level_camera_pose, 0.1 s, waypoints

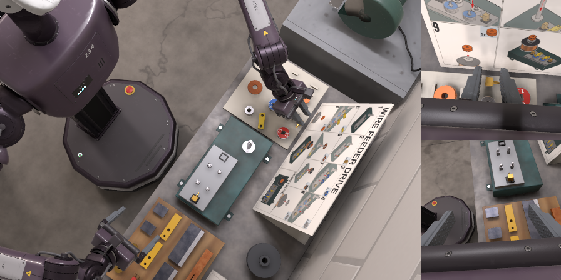R -197 1199 43, 45 69 56, 78 0 -62, 110. L 283 1323 379, 53 77 -36, -57 0 -82, 26. Base. Camera 1401, 0 97 23, 100 0 0
R451800261545569556578500438110 L571831345553577464443500418026 B500500500

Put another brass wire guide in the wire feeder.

L571835345
